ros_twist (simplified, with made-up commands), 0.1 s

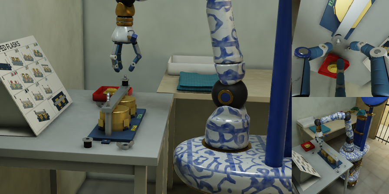R 422 -167 169, 3 -1 -100, 100 -2 3, 42, tips 0 -27 146, 27 16 147, -25 14 146. Base. Camera 222 1305 420, 8 -97 -24, -100 -8 2

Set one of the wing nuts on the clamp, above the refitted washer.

twist: {linear: {x: 0.143, y: -0.096, z: -0.105}, angular: {x: 0.00, y: 0.00, z: 0.00}}
gripper: {position: 0.039}
thumb: {thumb_x: 0.000, thumb_y: 0.000, thumb_z: 0.000}
index: {index_x: 0.000, index_y: 0.000, index_z: 0.000}
middle: {middle_x: 0.000, middle_y: 0.000, middle_z: 0.000}
cmd_vel: {linear: {x: 0.000, y: 0.000}, angular: {z: 0.00}}
